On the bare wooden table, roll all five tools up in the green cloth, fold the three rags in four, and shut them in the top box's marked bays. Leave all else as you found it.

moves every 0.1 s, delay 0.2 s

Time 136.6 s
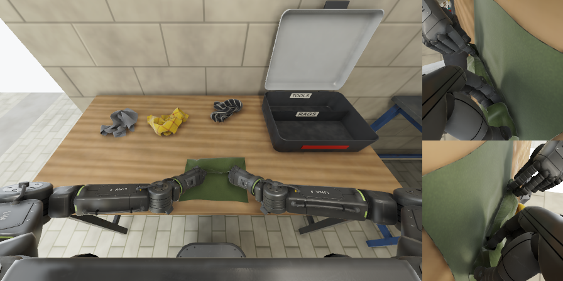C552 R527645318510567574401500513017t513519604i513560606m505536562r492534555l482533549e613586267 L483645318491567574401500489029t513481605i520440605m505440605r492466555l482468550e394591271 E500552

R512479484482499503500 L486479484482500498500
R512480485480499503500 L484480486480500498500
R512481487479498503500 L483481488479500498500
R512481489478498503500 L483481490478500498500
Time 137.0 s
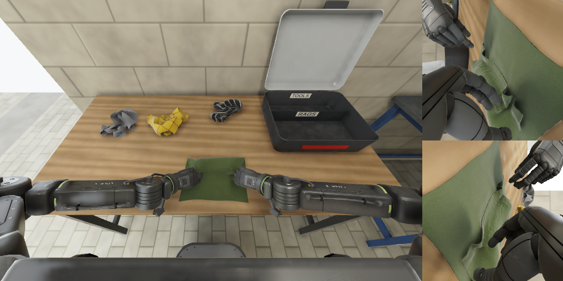C552 R531639313508578562401500513019t513518604i513561606m505536562r492534555l482533549e618577266 L479639312493578562401500489031t513482605i520439605m505439605r492466555l482468550e389583271 E500552

R510484493480498502500 L485484493480500498500
R508487496484499502500 L489488496484500498500
R505492498490499501500 L493492498
hold
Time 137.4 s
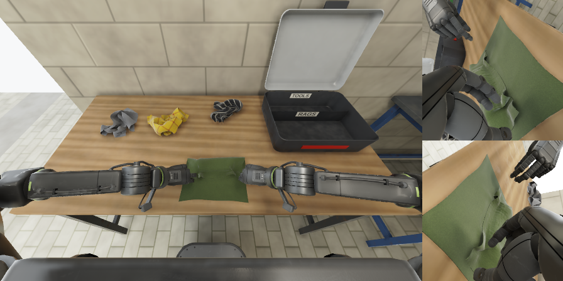C552 R535634308505591542401500511019t513518604i513562606m505536562r492534555l482533549e621567266 L474633308495591542401500490031t513482605i520438605m505439605r492466555l482468550e384572271 E500552

L499498499498500500500
hold
hold
hold
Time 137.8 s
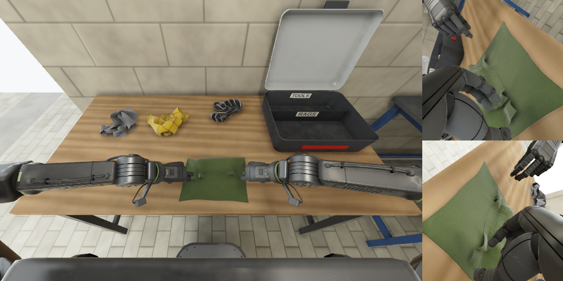C552 R536632308504594534400500510019t513518604i513562606m505536562r492534555l482533549e622564266 L472632307496594534401500489031t513482605i520438605m505439605r492466555l482468550e383568271 E500552

hold
Rt500499500i500501500
Rt500493501i501508501m499501509
Rt500483501i503518501m499509527
Rt500478500i505521500m499533539
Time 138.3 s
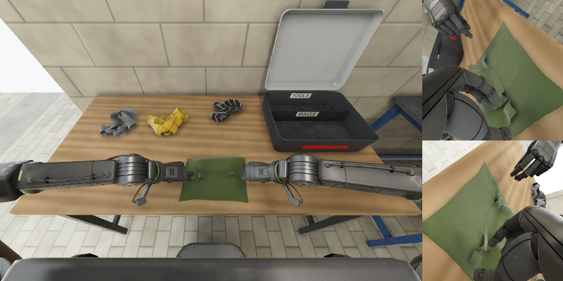C552 R536632308504594534400500510020t513517604i513562606m505536563r492534555l482533549e622564266 L472632307496594534401500489031t513482605i520438605m505439605r492466555l482468550e383568271 E500552

Rt500479498i503517498m500550532
Ri504510498m501538516
Ri503505498m501522501
Rm501510499
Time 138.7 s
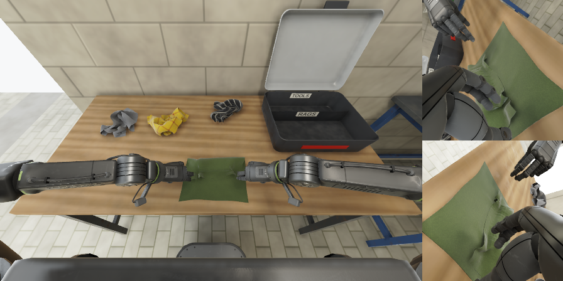C552 R536632308504594534400500510074t513493604i517586605m504574606r492534555l482533549e622564266 L472632307496594534401500489031t513482605i520438605m505439605r492466555l482468550e383568271 E500552

hold
R499499498499500500500t500504501i500498500m500498500
R498499497498500501500i500499500m500495500 L501500497498500500500
R496500495497500501500t500505501i500501500m500499500 L502500495497500500500e502496505
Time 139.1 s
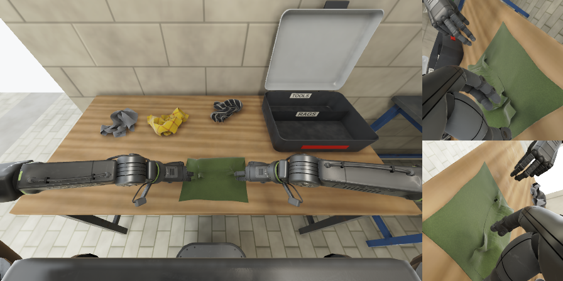C552 R536632308504594534400500510081t513490603i520585605m505589605r492534555l482533549e622564266 L472632307496594534401500489031t513482605i520438605m505439605r492466555l482468550e383568271 E500552

R494501493495500501500t500506500i500498499m500496500 L503500493495500499500
R493502492494500501500t500511500i500494499m500491500 L504501492494500499500i500501500
R492502491493499501500t500511500i500492499m500488500 L504502492493500499500
R492503491493499501500t500512500i501491499m500488500 L505503492493501499500
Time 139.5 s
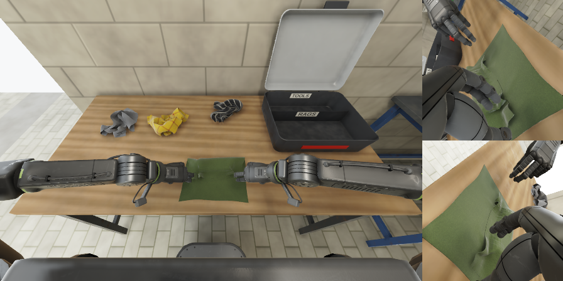C552 R535632306503595530400500510072t513498605i519581606m505584605r492534555l482533549e622564267 L473632306497595530401500489031t513482605i520438605m505439605r492466555l482468550e383568272 E500552

R492504491493499501500t500505500i501490500m500489500 L505504492493501499500
R492505491493499501500t500505500i500489500m500489500 L504505492493501499500m500501500
R492505491493499500500t500504500i500495500m500495500 L504506492493501499500
R492506491493499500500i500495500m500495500 L503506493493501500500
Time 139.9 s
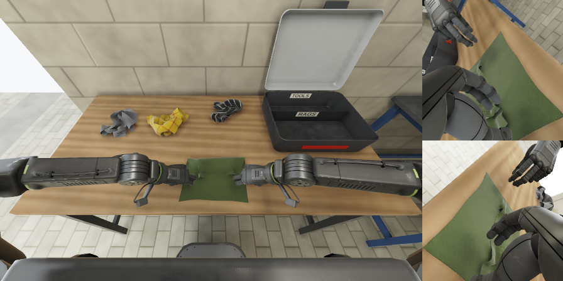C552 R532633303502597523400500509047t513509605i520569605m505568605r492534555l482533549e620564269 L475633303498597523400500490031t513482605i520439605m505439605r492466555l482468550e384567274 E500552

R492506491493498500500t500504500i500496500m500496500 L504507493493501500500
R492507491493498501500t500504500e493500512 L504507493492501499500
R493507491492498501500t500504500 L504508493492501499500
R492509491492498501500t500501500i500499500m500499500 L503509494492502499500
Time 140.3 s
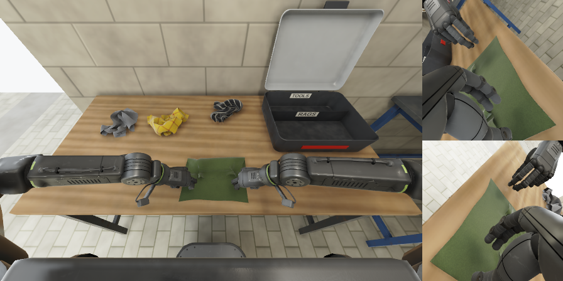C552 R530635300501599515400500507036t513513605i520562605m505562605r492534555l482533549e619565272 L476635301499599515400500491030t513482605i520439605m505440605r492466555l482468550e386567276 E500552

R492511490492498501500t500506499i500496499m500497499r500500499 L503510494492503500500
R492512490492498501500t500501500i500499500m500499500r500500501 L503512494492503500500
R493514491493498500500t500501500i500501500m500501500 L503514494493502500500
R495516493494498500500r500500501 L502516496495502499500
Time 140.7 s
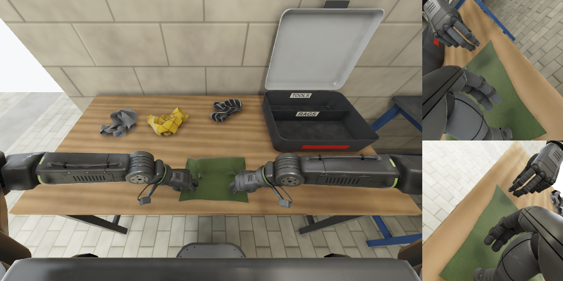C552 R527638297500600506400500505028t513518604i520559605m505559605r492534555l482533549e616565276 L477638299500600506400500494030t513482605i520439605m505440605r492466555l482468550e387568278 E500552

R496517495 L502517497
R498517497 L501517498
R499514498 L500515499
R500510499 L500510499
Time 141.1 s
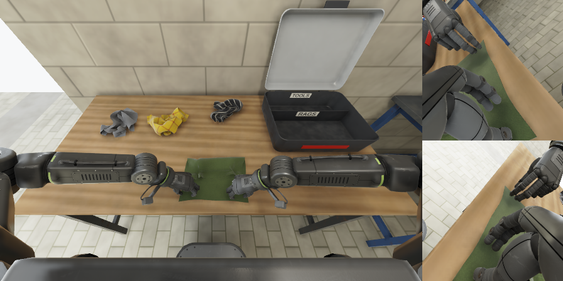C552 R526644295500600500400500503030t513518604i520561605m505561605r492534556l482533549e614567279 L478644298500600500400500496030t513482605i520439605m505440605r492466555l482468550e389569280 E500552

L500506499
R500502499 L500502499
hold
hold
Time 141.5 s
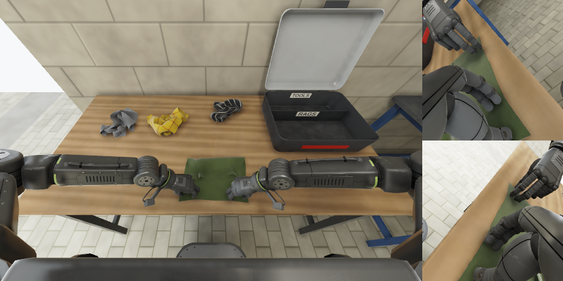C552 R525647295500600500400500503030t513518604i520561605m505561605r492534556l482533549e613570279 L478647298500600500400500496030t513482605i520439605m505440605r492466555l482468550e390571280 E500552

hold
R500500499 L500500499
R500501499 L500501499
R500502499
R500502499 L500502499
R500502499 L500502499
R500502499 L500503499
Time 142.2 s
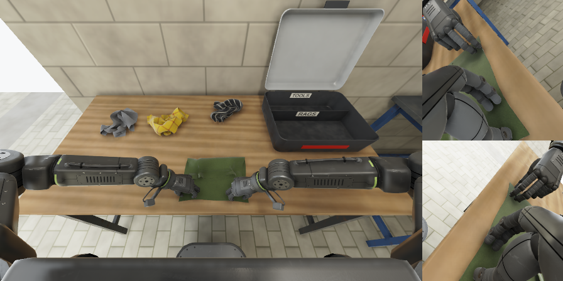C552 R526647295500600500400500503030t513518604i520561605m505561605r492534556l482533549e613570279 L478647298500600500400500496030t513482605i520439605m505440605r492466555l482468550e390572280 E500552

R500503499 Lt500499500
L500502499
hold
hold
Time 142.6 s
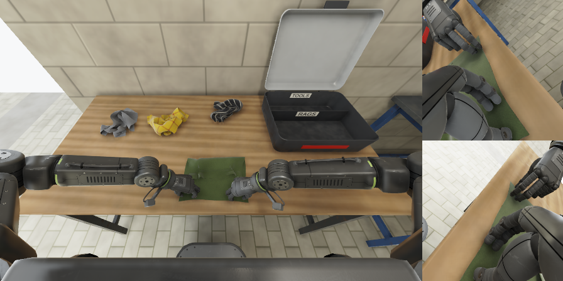C552 R526648295500600500400500503030t513518604i520561605m505561605r492534556l482533549e612570280 L478648298500600501400500496030t513483605i520439605m505440605r492466555l482468550e390572281 E500552

hold
hold
Rt500501500
Rt500503500i500499500m500499500 Lt500496499i500501500m500501500
R499502499t501510498i500496499m500496499r500500498l500500499 L501501499t501490498i499504499m500504499r500500499l500499499
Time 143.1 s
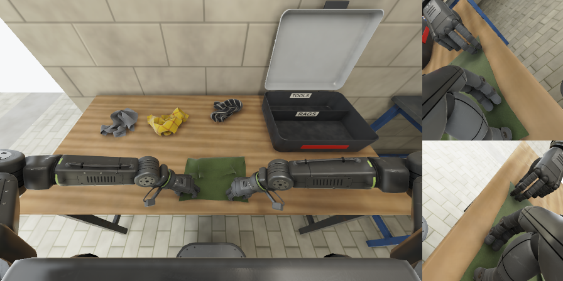C552 R526648296500600500400500503030t513518604i520561605m505561605r492534556l482533549e612570280 L478648298500600500400500496030t512483605i520439605m505440605r492466555l482468550e391572281 E500552

Rt501516496i499493499m500493498l500500498 Lt501483496i499507499m500507498r500500497l500500498
R498501499t502518495i499491498m500492497r500500497l501500498 L501501499t502484496i499509499m500507498
Rt501512497l501501498 L501501499t501488497i499508499m500506499l501500498
R499501499i499493498m500495499r500500498l501501498 L501502499i499508498m500505499r500500498l501499498
Rt500503499i500495499r500500498l500500498 Lt500495499i500507498m500504499r500500498
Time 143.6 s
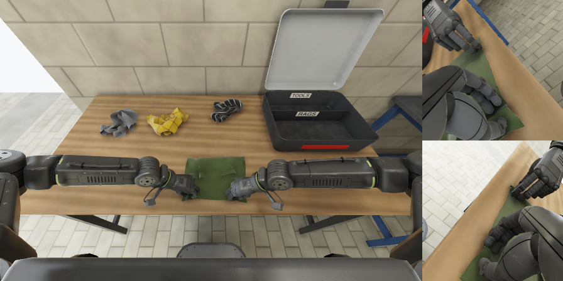C552 R525648295500600500400500503011t514532601i519557604m505554603r492534554l482533548e612570280 L478648298501600500400501496011t514468601i519443605m505446603r492466553l482467548e391572281 E500552

R498500499t498489504i501502502m500502503r500500503l500499503 L501501499t500496499i500506499m500504499r500500498l500500498
R498500499t499492503i501504502 Lr500500498l500500498
R498501499t500501501i500500501m500499501r500500501l500500501 L501501499t500498500m500503500r500500498
R499502499t500496502i500503501m500501501r500500501l500500501 L500502499t500500501i500503500m500502501r500500498l500500498
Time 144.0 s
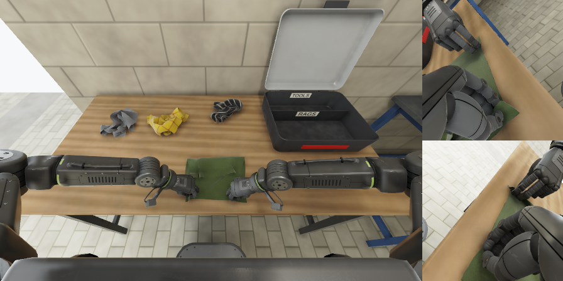C552 R525648295500600500400500503002t514536601i519550603m505550603r492534552l482534547e612571280 L479648298501600500400501496000t514462600i519449604m505450603r492466551l483467546e391572281 E500552

Rt500502500i500501500m500499500r500500499 L500502499t500503501i500501500m500500501r500499498l500499499
Rt500505499i500499500m500497499r500500498l500500498 Lt500503502
Rt500502500i500500501m500498500 Lt499504502i500500501r500498500
Rt500505498i500498500m500497499r500500498 Lm500499501r500499501l500500501
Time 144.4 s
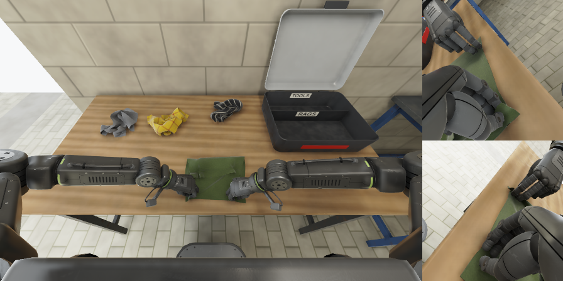C552 R524648295500600500400500503006t513532603i519551604m505551604r492534555l482533549e612571280 L479648298501600500400501496000t514464602i519451604m505452604r492466548l482466544e391573281 E500552

Rt500503499i500498500r500500498l501501498 L500502499t499504501i501499501r500500503l500501503
R500502500t501508497i500495499m500496499r500500498 Lt500503501i501498501m500498501r500501507l500501506
R499502500t501508497m500496499r500500498l500501498 L501502499t500498500i501500500m500501500r500501505l500501504
Rt501508497i499495499r500500498l500500498 Lt501493498i500502499m500503499r500500501l501500500
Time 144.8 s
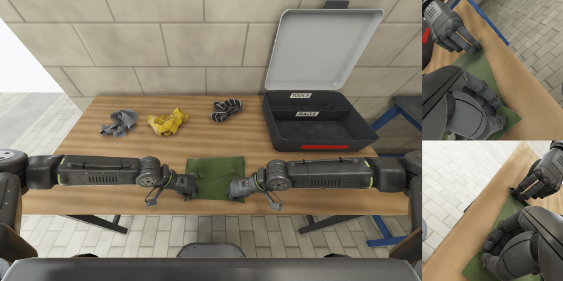C552 R524648295499600500400499503000t513536602i519550604m505547603r492534552l482534546e612571280 L479648298501600500400501496003t513467603i519452605m505451605r492465549l482466545e391573281 E500552

Rt501506498i499496499r500500498l500500498 Lr500500498
R500501499t501508497i499495499m499497499r500501498 L501502499t501490497i499504499m500505498
Rt501509497l500501499 Lt501488495i499506498m500505497r500500498l500500498
R499502500i499494498m500497499 L501501499m500505497r500500498
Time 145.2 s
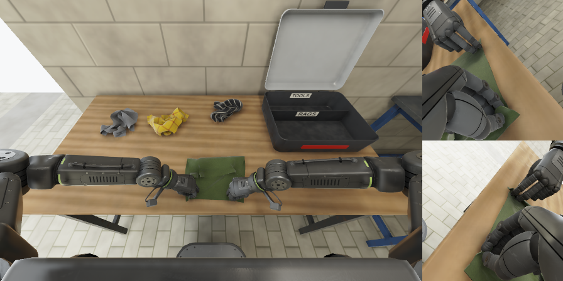C552 R524648295499600500400499503000t513538601i519548604m505545603r492534549l482534544e611571280 L479648298501600500400501496000t513464603i520452604m505452604r492466553l482467547e391573281 E500552

R499502500t502510496m500497499r499501499 L502502499t502488495i499506498m499506498r500500498l500500498
Ri499494498m500497499 Lm499506498r500500498
R499501499i499494498 Lr499500498l500499498
Rr500501499 Lt501487495r499499498
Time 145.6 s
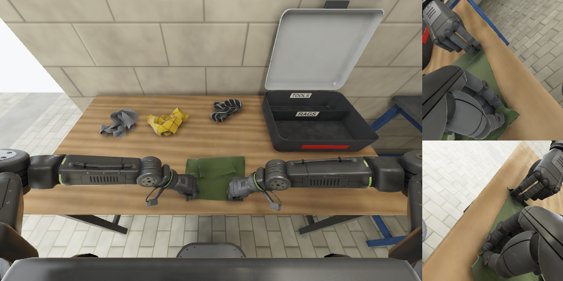C552 R524648295500600500400500503000t512539602i519547604m505543602r492535547l482535543e611571281 L480648298501600500400501496000t513464603i520453604m505453604r492466550l482467545e392573281 E500552

L500501499i499506498
R500502499i499494498 Lr500499499l500499499
L500502499i499507498r500499499
hold
Rt502510496m500497499 Lm500506497r500499499
hold
Lt501486494
Ri499493498
hold
R500501499 L499501499
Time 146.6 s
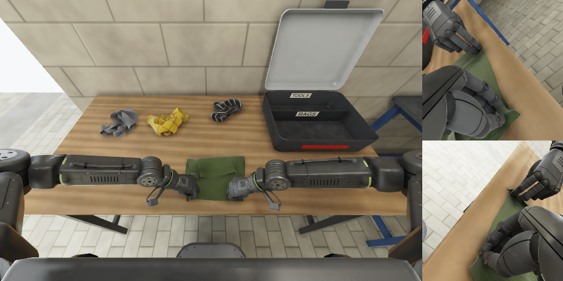C552 R524648295499600500400500503000t513539602i520547605m505542603r491536547l482535543e611571281 L480648298501600500400501496000t513464603i520453605m505454604r492464547l482465543e392573282 E500552

R500498500t502511495 L500498499
R500493501m500497498 L500493500500500501500
R500485503 L500487502
R499479505 L500480505i498508497
R499476508 L501477508499500500500
R500475510499500500500 L501476511498500500500
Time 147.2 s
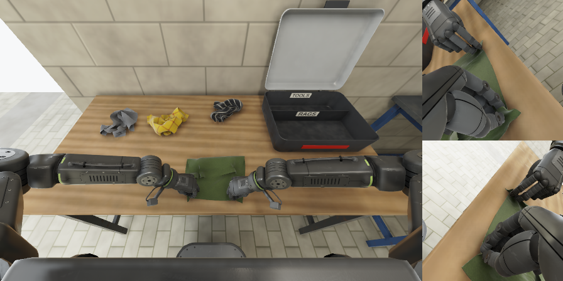C552 R524646296500600500400500503000t514540602i520546605m505542603r491536547l482535543e611570280 L480646298500600500400500496000t513463603i520452605m505454604r492464547l482465543e391572281 E500552

R500476513498500500500 L500478513497500501500
R500476515497500500500 L500479515497500501500
R499478517 L500480516497500501500
R499479518497500500500 L501481516497500500500
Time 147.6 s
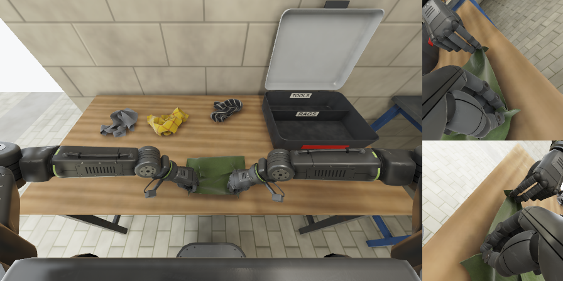C552 R523639299500600499400500503000t514540602i520546605m505542603r491536547l482535543e612566281 L480639302500600499400500496000t513463603i520452605m505455604r492464547l482465543e391568283 E500552

R500480519497500500500 L501482517497500500500
R500480521497500500500 L501483518497499500500
R500482522496501500500 L500484520496499500500
R499484523496501500500 L500486521496499499500
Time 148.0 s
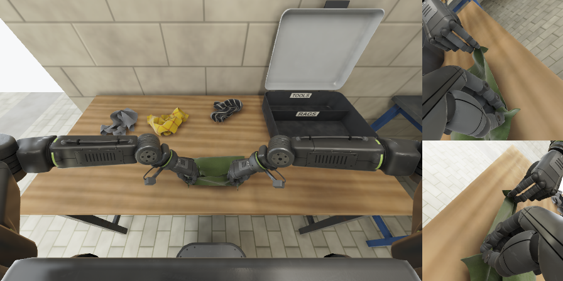C552 R523632305500600496400500503000t514540602i520546605m505542603r491536547l482535543e611562283 L480633307499600495400499496000t513463603i520452605m505455604r492464547l482465543e392565285 E500552

R500487524496501500500e491493511 L500489521496499499500
R500490524496501500500 L501491522496499499500
R500492525497501500500 L500494522496498500500
R500494526496501500500 L500496523497499500500
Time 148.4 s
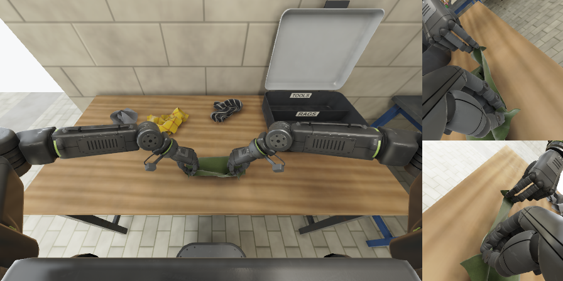C552 R523626312500600491400500504000t514540602i520546605m505542603r491536547l482535543e609560285 L480628314500600491400499495000t513463603i520452605m505455604r492464547l482465543e394563287 E500552

R500496527496501501500 L500497524497499500500e512500511
R500497526496501501500 L500498524496499500500e512499511
R500498523497501500500 L500498521
R499498517498501500500 L500499515497499500500
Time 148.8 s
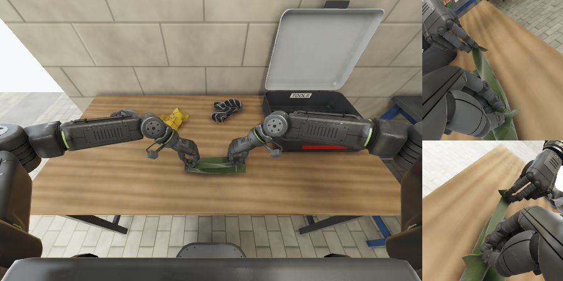C552 R523625321500599486400500505000t514540602i520546605m505542603r491536547l482535543e606560289 L480627321500599486400499493000t513463603i520452605m505455604r492464547l482465543e397564289 E500552

R500499510 L500499509
hold
hold
hold
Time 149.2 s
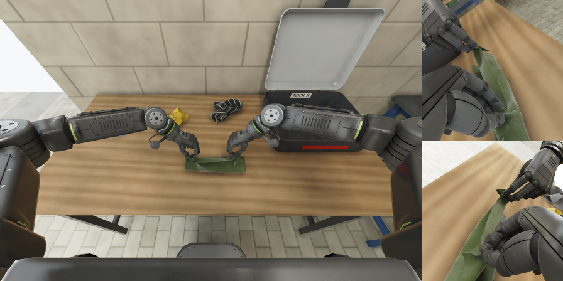C552 R523624327499599483400500506000t514540602i520546605m505542603r491536547l482535543e603561291 L480626327500598482400499493000t513463603i520452605m505455604r492464547l482465543e400563292 E500552

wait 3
R500500499 L500500499
hold
hold
R500501502499500500500 L500501501
R500502506 L500502505499500500500
R500505511498501500500 L500504509498499499500
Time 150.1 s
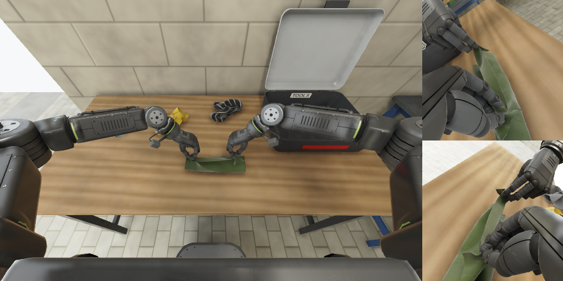C552 R523624328499599483400500506000t514540602i520546605m505542603r491536547l482535543e603561292 L480627327500598482400499492000t513463603i520452605m505455604r492464547l482465543e400564292 E500552

R500507515497501500500 L500505513498499499500
R500508517497501500500 L500506514498499499500
R501509517497501501500 L499507515498499499500
R501510516497501501500 L499508514497499499500
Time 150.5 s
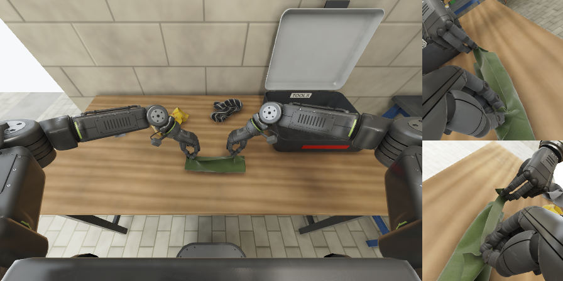C552 R523625331499598481400500507000t514540602i520546605m505542603r491536547l482535543e601563293 L480628330501598481400500492000t513463603i520452605m505455604r492464547l482465543e402565293 E500552

R501510516497501500500 L499508514497499500500
R500511516497501500500 L500509514497499500500
R500512515497501500500 L500510514497499500500
R500513515497501500500e482508509 L499511514497499500500
